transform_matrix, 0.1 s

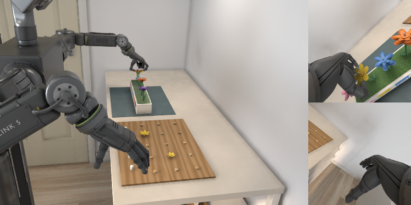R 360 -439 286, 0 0 -100, 100 0 0, 81, tips 13 -10 103, 18 89 104, 3 90 105, -11 90 102, -24 88 86. L 436 593 145, 0 0 -100, -100 -9 0, 30, tips 13 -10 91, 13 -69 91, 5 -36 62, -8 -34 55, -18 -33 50. Base. Camera 376 -924 661, 9 90 -42, 100 -8 4
right matrix: 0.000 1.000 -0.002 0.360 1.000 0.000 0.000 -0.439 0.000 -0.002 -1.000 0.286; gripper: 0.081; thumb: 0.013 -0.010 0.103; index: 0.018 0.089 0.104; middle: 0.003 0.090 0.105; ring: -0.011 0.090 0.102; little: -0.024 0.088 0.086
left matrix: 0.095 -0.995 -0.003 0.436 -0.995 -0.095 -0.003 0.593 0.003 0.003 -1.000 0.145; gripper: 0.030; thumb: 0.013 -0.010 0.091; index: 0.013 -0.069 0.091; middle: 0.005 -0.036 0.062; ring: -0.008 -0.034 0.055; little: -0.018 -0.033 0.050
base: 0.000 0.000 0.000

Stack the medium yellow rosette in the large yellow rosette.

right matrix: 0.000 1.000 -0.001 0.360 1.000 0.000 0.001 -0.439 0.001 -0.001 -1.000 0.286
left matrix: 0.095 -0.995 -0.003 0.435 -0.995 -0.095 -0.003 0.592 0.002 0.003 -1.000 0.152; thumb: 0.012 -0.010 0.090
